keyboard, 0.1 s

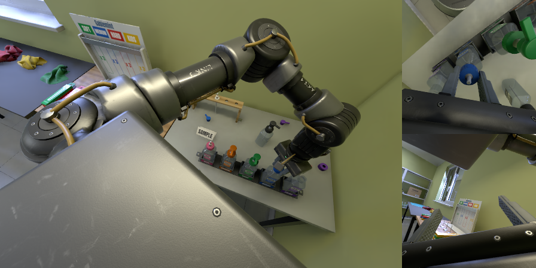R -55 445 123, -53 -50 68, 83 -47 29, 110. L 304 562 215, 0 100 0, -33 0 94, 34. Base. Head 43 56. Camera 708, 0 83 55, 100 0 0

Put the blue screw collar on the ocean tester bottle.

L> w1 x4
